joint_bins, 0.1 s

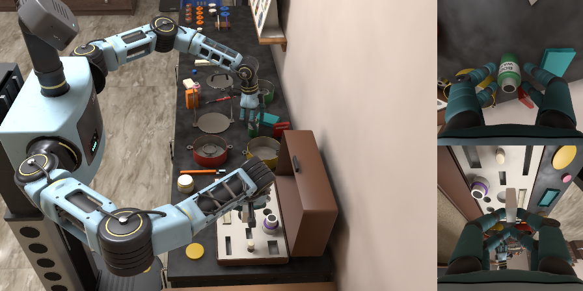R joints 101 47 -104 90 119 -68 -144, 519 -145 178, -2 43 -90, -100 -1 2, 10, tips 19 -11 131, 19 15 130, -19 5 128, -19 -6 127. L joints 94 47 -114 68 -78 61 79, 596 328 64, 15 -9 -99, 50 87 0, 41, tips 18 29 131, 19 -29 131, -19 -28 131, -19 29 131. Torso joints 710. Base. Camera 422 -835 1013, 3 74 -68, 100 -4 0

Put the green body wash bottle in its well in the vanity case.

128 127 128 128 128 128 129 0 128 128 128 128 128 128 128 128 128 128 128 128 128 128 128 128 128 128 128 81 128 123 128 128 133 128 128 133 128 128 123 128 128 128 128 128
